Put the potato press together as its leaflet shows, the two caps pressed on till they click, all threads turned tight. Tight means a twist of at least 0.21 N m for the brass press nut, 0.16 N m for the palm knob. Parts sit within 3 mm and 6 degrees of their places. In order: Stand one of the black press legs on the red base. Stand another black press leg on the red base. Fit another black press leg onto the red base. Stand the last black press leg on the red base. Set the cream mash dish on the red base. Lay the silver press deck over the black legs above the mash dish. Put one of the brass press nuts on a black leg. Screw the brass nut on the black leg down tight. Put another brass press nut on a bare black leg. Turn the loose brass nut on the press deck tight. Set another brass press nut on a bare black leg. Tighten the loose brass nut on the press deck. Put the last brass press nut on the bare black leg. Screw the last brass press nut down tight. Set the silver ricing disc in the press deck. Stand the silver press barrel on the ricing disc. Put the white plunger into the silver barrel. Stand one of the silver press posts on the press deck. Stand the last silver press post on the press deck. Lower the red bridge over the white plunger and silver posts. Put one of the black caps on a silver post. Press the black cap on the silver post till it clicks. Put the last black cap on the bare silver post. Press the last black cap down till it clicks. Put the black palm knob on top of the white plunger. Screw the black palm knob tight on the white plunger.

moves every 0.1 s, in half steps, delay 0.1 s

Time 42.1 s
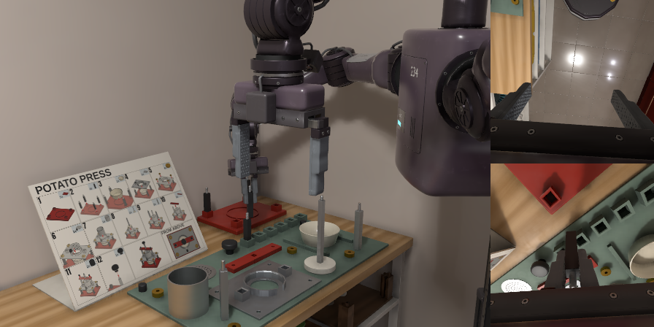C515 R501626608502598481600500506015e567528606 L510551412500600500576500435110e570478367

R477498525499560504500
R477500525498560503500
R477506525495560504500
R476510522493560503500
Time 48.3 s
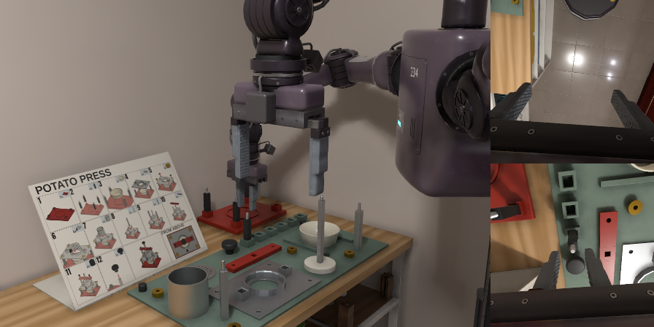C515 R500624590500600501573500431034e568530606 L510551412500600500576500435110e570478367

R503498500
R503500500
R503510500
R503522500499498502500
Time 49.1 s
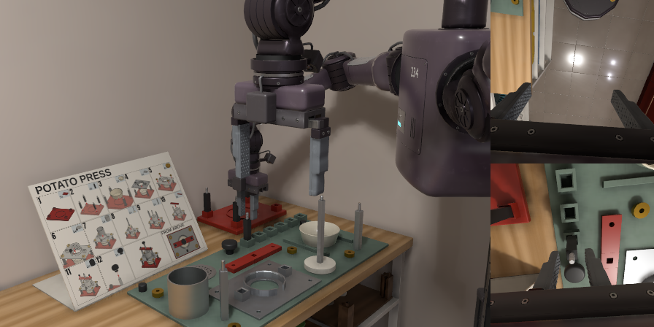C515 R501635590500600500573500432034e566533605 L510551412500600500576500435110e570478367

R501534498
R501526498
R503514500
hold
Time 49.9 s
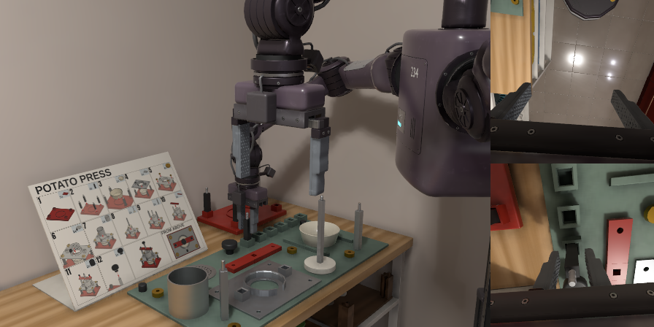C515 R501641590500600500573500432034e564535604 L510551412500600500576500435110e570478367

hold
hold
hold
hold
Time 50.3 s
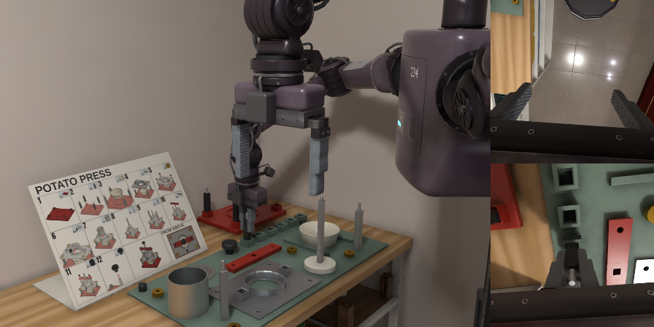C515 R501641590500600500573500432015e564535604 L510551412500600500576500435110e570478367

hold
R502484497
R503470500
R503454502
R507446510
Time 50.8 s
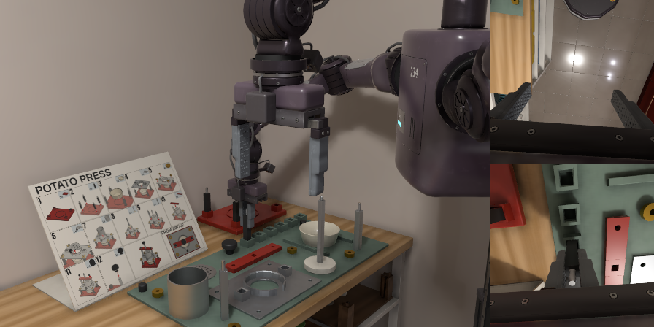C515 R501635590500600500573500432015e566533605 L510551412500600500576500435110e570478367

R516450536
R528464564
R535476585
R539486593
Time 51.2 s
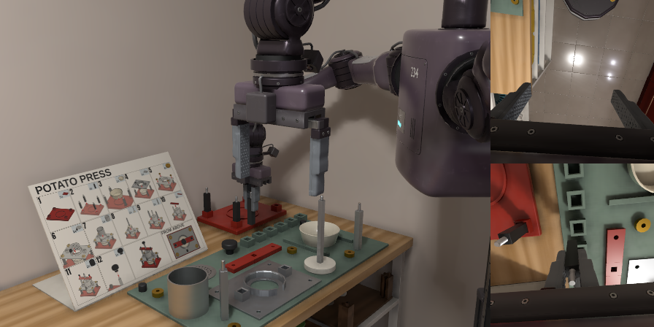C515 R505627603500600500573500432015e574530608 L510551412500600500576500435110e570478367

R540492595
R538494594
R538496594
R539498593
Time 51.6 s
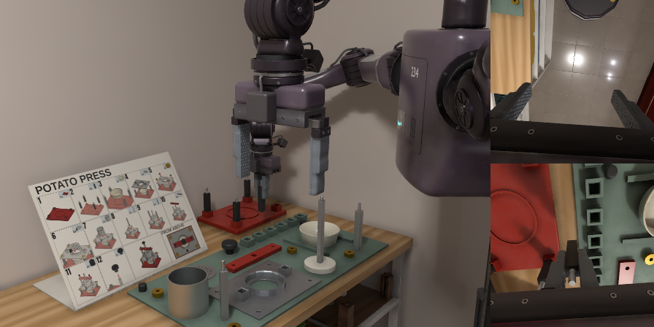C515 R514626624500600500573500432015e581529609 L510551413500600500576500435110e570478367

R539500593
R539504593
R535510585
R530514571
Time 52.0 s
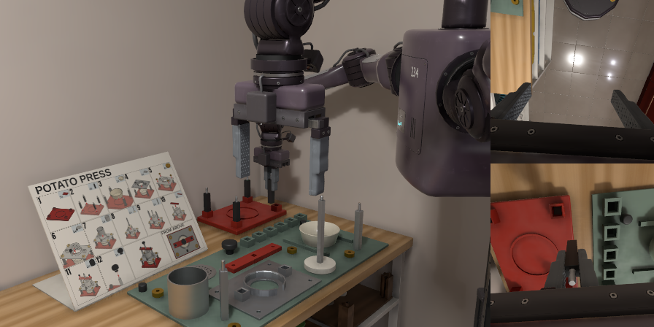C515 R522628645500600500573500432015e580530609 L510551413500600500576500435110e570478367

R523514554e471504496
R516510536
R507502517
hold
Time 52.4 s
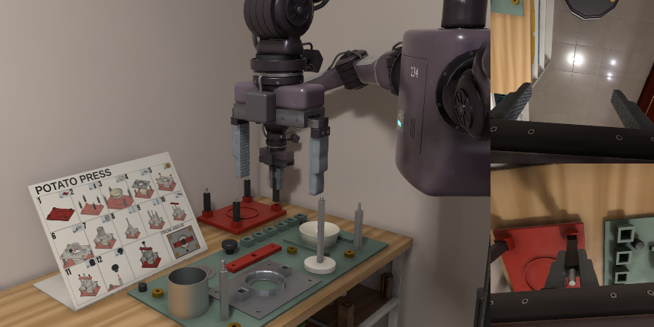C515 R525631654500600500573500432015e576531608 L510551412500600500576500435110e570478367

hold
hold
R502498497
R502502497499500502500
R502506497
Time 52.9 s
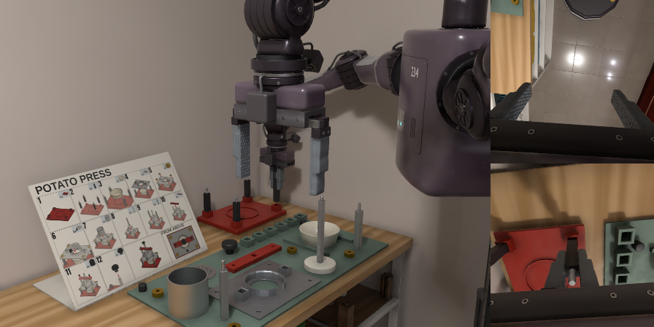C515 R525631654500600500573500432015e576531608 L510551412500600500576500435110e570478367

R502508497499500502500
R502510497
R502508497
R504508498
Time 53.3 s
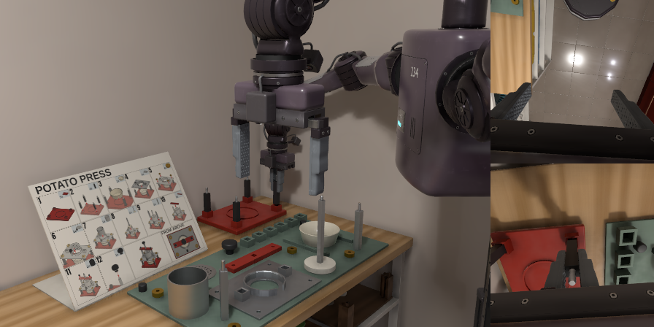C515 R525633653499600499573500432015e576532608 L510551412500600500576500435110e570478367

R504508498
R502508497
R502508497
R502508497
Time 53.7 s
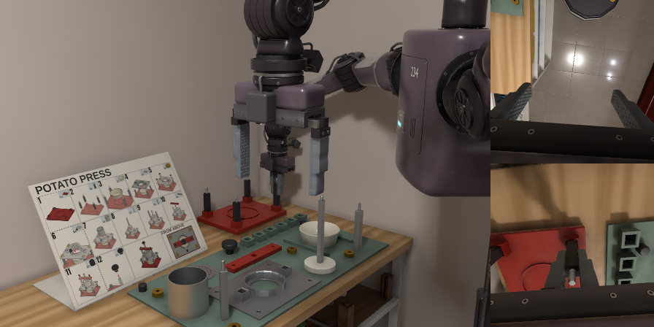C515 R525636654499600499573500432015e575533608 L510551412500600500576500435110e570478367

R502508497
R502508497
R502508497
R502506497
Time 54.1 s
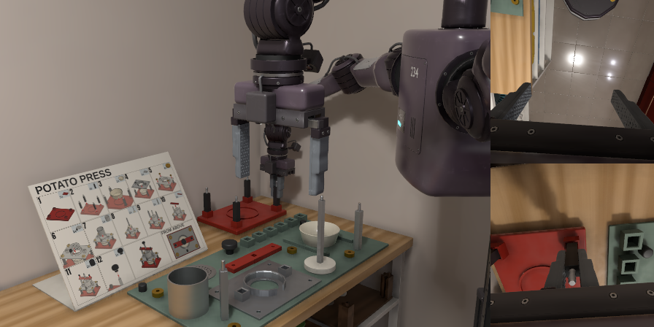C515 R525638654499600499573500432015e574534608 L510551412500600500576500435110e570478367

hold
hold
hold
R501498498
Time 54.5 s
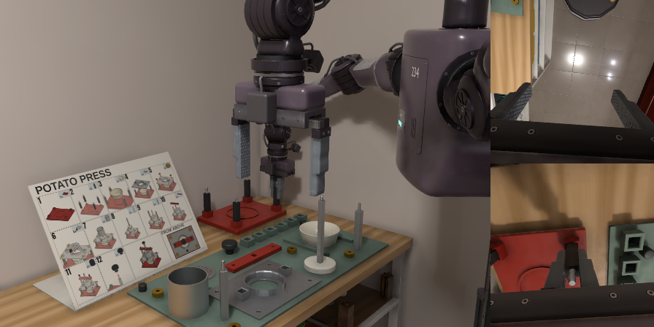C515 R525638653499600499573500432015e574534607 L510551412500600500576500435110e570478367

R501496498499500502519
hold
hold
hold
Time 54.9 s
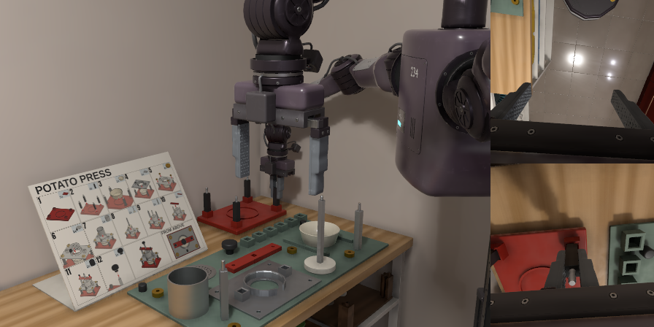C515 R525638654498600499573500432017e574534608 L510551413500600500576500435110e570478367

hold
R504496498
hold
hold
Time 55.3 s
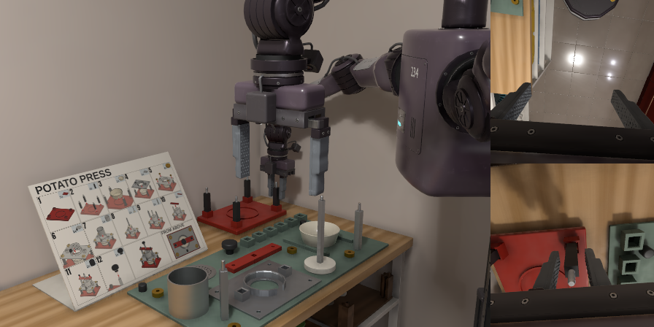C515 R525638654498600499573500432034e574533608 L510551412500600500576500435110e570478367

hold
hold
hold
hold
R502484497
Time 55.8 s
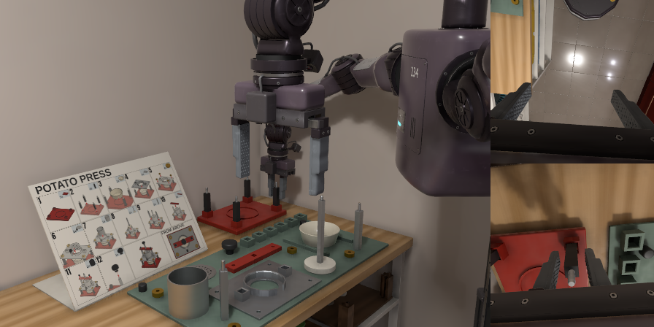C515 R525638654498600499573500432034e574533608 L510551412500600500576500435110e570478367

R502468497
R502454497
R502444497
R498434486501498498500
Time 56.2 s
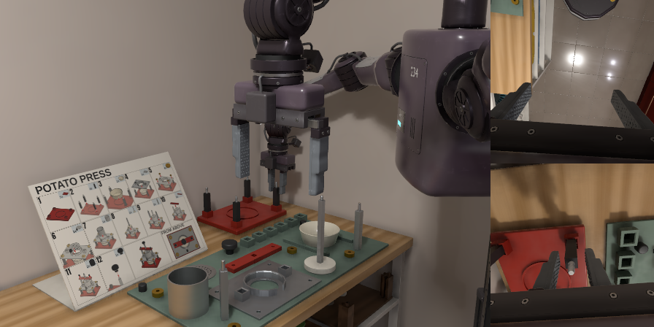C515 R525631654498600499573501431034e578530609 L510551412500600500576500435110e570478367

R490434473502496497496
R480458446503488492500
R470488422507480487493
R468506408509476484500
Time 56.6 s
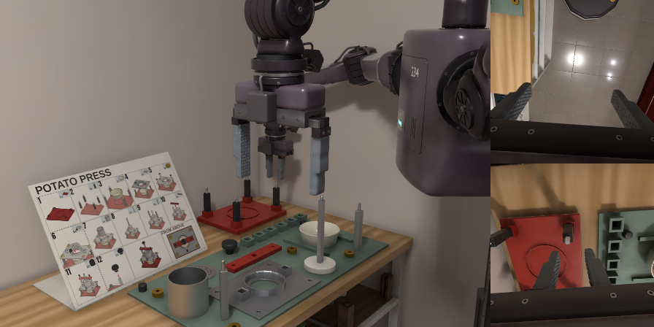C515 R522620645502600501577499436031e580528609 L510551412500600500576500435110e570478367

R473514404507476483500
R490518404505476484500
R505520405505478484500
R526522410505478484500e481500496 L506498499
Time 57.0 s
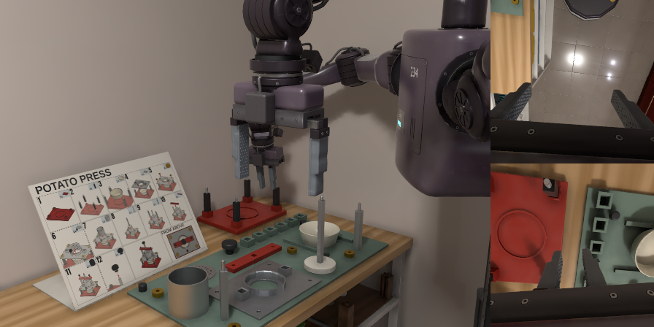C515 R517624625514599508587492451027e575529608 L510551412500600500576500435110e570478367

R545524414505476484500
R559524422503476482500
R566528429501478481500
R560528437502482484500
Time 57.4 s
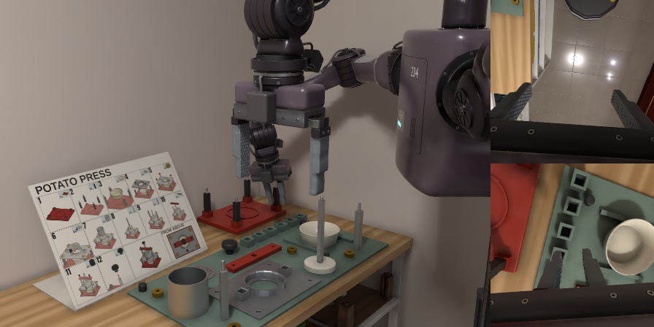C515 R527629607525596515593481467027e574530608 L510551412500600500576500435110e570478367

R549528446501484486500
R533526457501486488500
R519520470501490491500
R508510481
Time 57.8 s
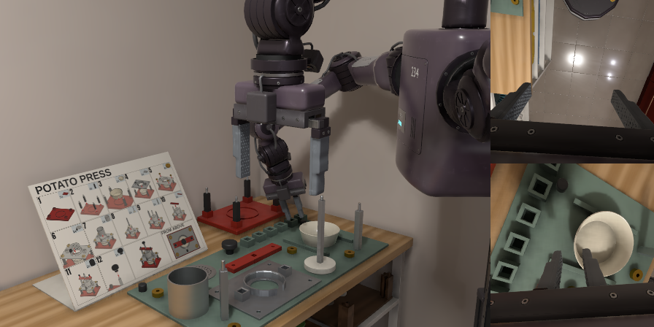C515 R536636597532593520594472478027e570533607 L510551412500600500576500435110e570478367

hold
hold
hold
hold
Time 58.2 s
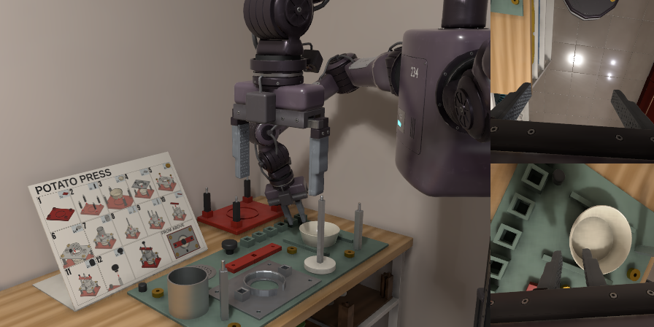C515 R537637595533592520593471479027e570533606 L510551412500600500576500435110e570478367

R505510504497500500500
R508522506
R513532509
R516536509
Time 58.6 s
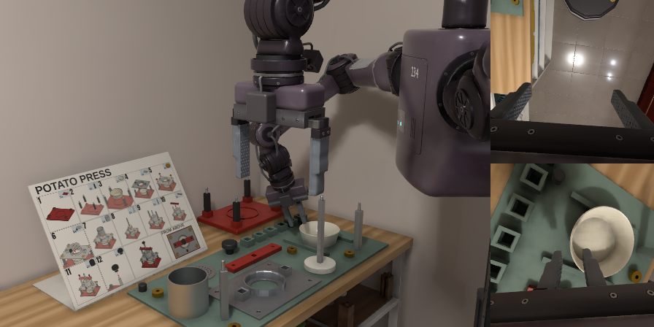C515 R538640596533593519593471479027e570534606 L510551412500600500576500435110e570478367

R515532506
R512524504
R506514502
hold
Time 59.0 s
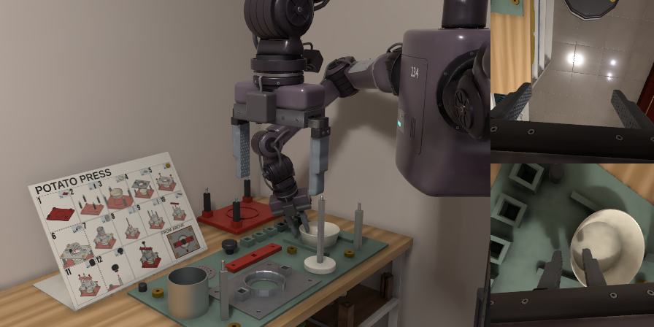C515 R540647598533593519593471479027e570536606 L510551412500600500576500435110e570478367

R501498498
R501496498500502500473
hold
hold
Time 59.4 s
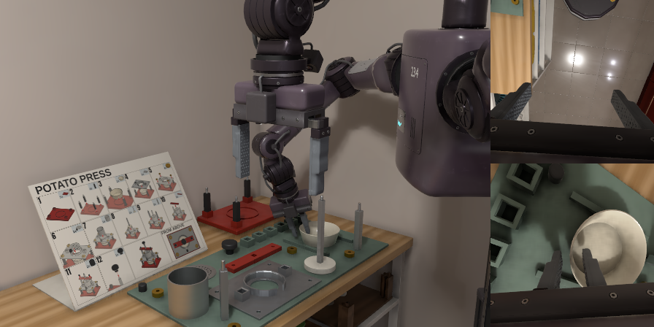C515 R540647598533593518593471478027e569536606 L510551412500600500576500435110e570478367

hold
hold
hold
hold
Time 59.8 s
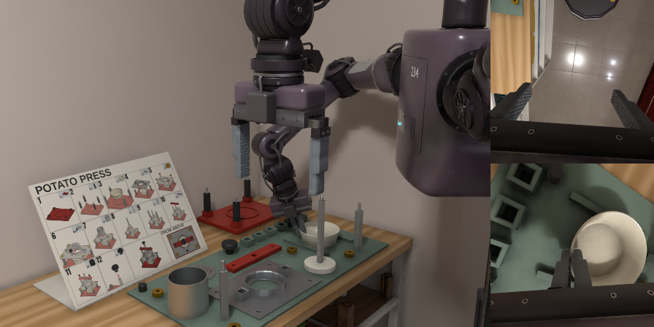C515 R540647598533593518593471478004e569536606 L510551412500600500576500435110e570478367

hold
R501486498
R501468498502498501500
R498450499499492502500
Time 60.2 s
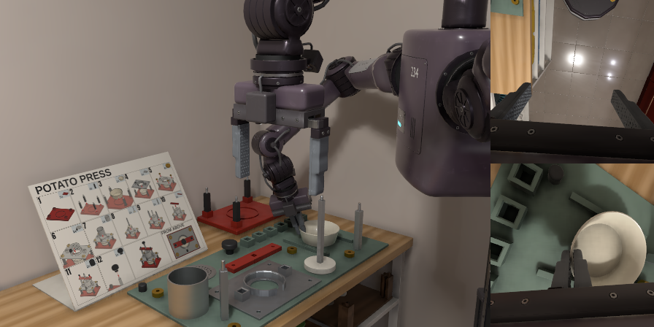C515 R540644598533593519593472479004e571534607 L510551413500600500576500435110e570478367

R491436499496482502500
R473428500492464504500
R454426502488448506500e513472507
R435432505488440506500e496470502
